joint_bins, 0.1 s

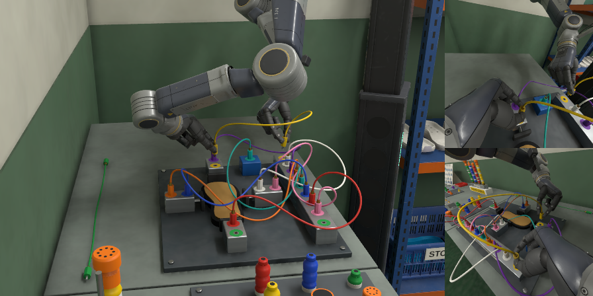R joints -3 52 -135 97 -25 -33 141, 105 167 105, -50 40 -77, 63 77 0, 0, tips 10 37 123, 19 58 125, 7 45 62, -10 43 55, -23 42 51. L joints 93 42 -98 68 94 -97 -63, 255 284 105, -60 -36 -71, -51 86 0, 2, tips 12 -34 124, 16 -57 126, 6 -45 63, -10 -43 56, -22 -42 51. Torso joints 760. Base. Camera -232 1395 593, 35 -86 -38, -92 -38 0

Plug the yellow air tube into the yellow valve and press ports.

129 126 128 126 126 129 128 0 128 128 128 128 128 128 128 128 128 128 128 128 128 128 128 127 127 128 126 127 129 126 0 128 127 128 128 130 127 128 128 128 128 128 128 128 128 128 128 128 128 128
